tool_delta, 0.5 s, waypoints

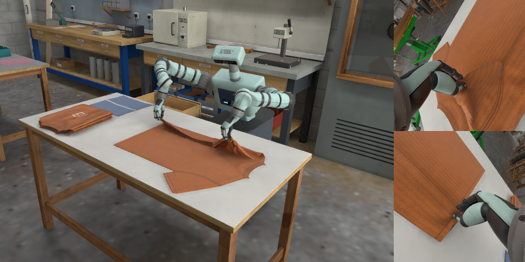R -182 721 1811, 17 96 22, -59 27 -76, 0, tips 15 41 101, 18 48 105, 5 46 104. L 170 674 1465, 15 98 11, 80 -18 58, 0, tips 15 -39 102, 18 -49 106, 3 -40 103. Base. Camera 1575, 1 40 92, 100 -3 0

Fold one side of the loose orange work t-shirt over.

R500516510506500500500t502524484i498477488m500491495 L493461534494498506500t503471481i498529485m501507496
